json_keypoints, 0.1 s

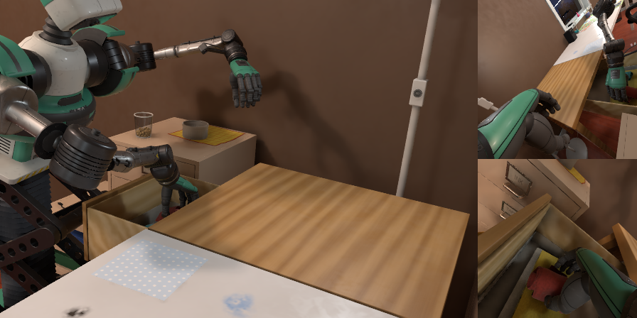R 358 139 67, 0 -4 -100, 22 98 -4, 56, tips 15 11 125, 21 82 126, 4 83 126, -12 83 122, -28 86 110. L 439 400 342, 15 -18 -97, -61 76 -24, 50, tips 15 -15 124, 21 -79 125, 4 -80 125, -13 -80 122, -27 -82 109. Base. Camera 892 -984 670, -29 90 -33, 94 33 7
{"right": {"points": [358.8, 144.0, 187.2, 350.0, 101.5, 69.0, 366.5, 176.1, 65.7], "thumb": [14.5, 11.2, 124.7], "index": [20.6, 82.4, 125.8], "middle": [4.3, 83.0, 125.6], "ring": [-12.5, 83.1, 121.8], "little": [-27.6, 85.9, 109.6]}, "left": {"points": [420.6, 421.8, 459.0, 417.7, 426.4, 334.1, 460.0, 373.5, 350.7], "thumb": [15.0, -14.6, 124.3], "index": [20.7, -78.9, 125.4], "middle": [4.1, -79.9, 125.2], "ring": [-12.5, -79.8, 121.9], "little": [-27.5, -82.0, 108.9]}, "base": [0.0, 0.0, 0.000]}

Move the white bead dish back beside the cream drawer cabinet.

{"right": {"points": [358.3, 143.4, 187.6, 349.1, 100.3, 69.2, 366.1, 177.2, 66.2], "thumb": [14.7, 10.2, 124.6], "index": [20.6, 83.1, 125.8], "middle": [4.3, 83.7, 125.6], "ring": [-12.5, 83.8, 121.7], "little": [-27.5, 86.1, 109.6]}, "left": {"points": [420.6, 421.9, 458.9, 417.6, 426.6, 334.0, 460.1, 373.6, 350.6], "thumb": [15.2, -14.2, 124.2], "index": [20.7, -79.1, 125.4], "middle": [4.1, -80.5, 125.2], "ring": [-12.6, -80.1, 121.9], "little": [-27.3, -82.5, 109.1]}, "base": [-0.1, 0.0, 0.000]}
